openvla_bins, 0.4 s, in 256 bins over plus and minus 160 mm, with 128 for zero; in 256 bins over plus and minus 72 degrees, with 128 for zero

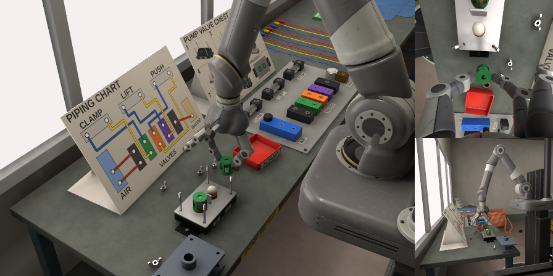R 53 53 1259, 0 80 60, -83 -33 45, 33, tips 0 -31 176, 30 113 167, 0 26 178, -30 111 167. Camera 1671, 0 -80 -60

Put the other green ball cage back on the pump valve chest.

101 137 61 129 128 128 31 128 128 128 128 131 126 128 128 128 128 128 128
